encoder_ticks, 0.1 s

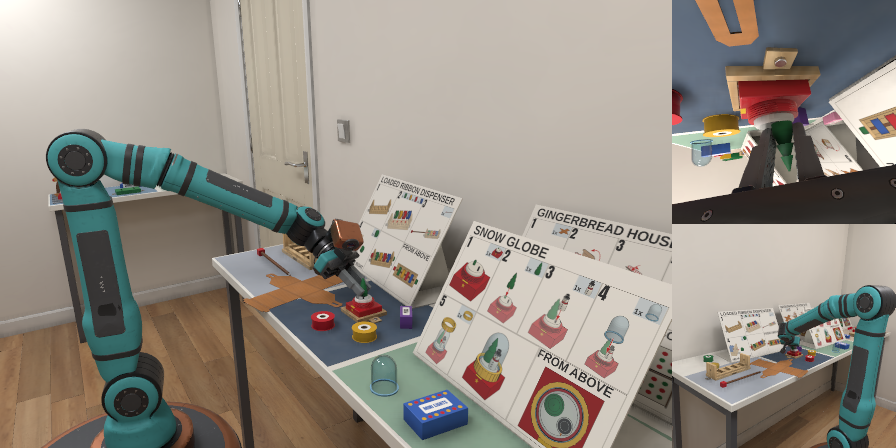R joints 38 -8 126 -65 46 95, 428 -469 881, -3 -80 -60, 100 -3 -1, 20. Camera -527 -1125 1366, 77 59 -26, 60 -80 -4
2478,1961,3480,1308,2571,3133,20

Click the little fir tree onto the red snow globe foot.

2476,1960,3478,1307,2575,3132,0
